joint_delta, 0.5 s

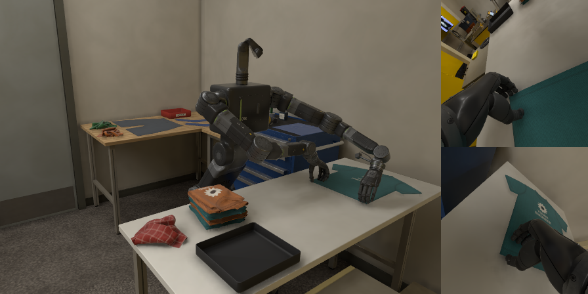R joints 55 -16 -92 70 51 -49 8, 288 296 815, 0 0 -100, 13 99 0, 35, tips 15 22 124, 21 72 125, 4 72 125, -13 73 122, -28 75 109. L joints 67 32 -80 32 121 -69 -94, 569 296 816, 1 0 -100, -17 98 0, 39, tips 15 -19 125, 21 -74 125, 4 -74 125, -13 -75 122, -28 -76 109. Torso joints 343. Base. Camera 1303 -1098 1482, -77 57 -29, 59 81 2

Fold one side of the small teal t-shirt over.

R499494499489503500496466t503529491i500486497m500493498r500494500l500494500 L497499502492501496493465t503471492i500515496m500507498r500506500l500506500 B500500500
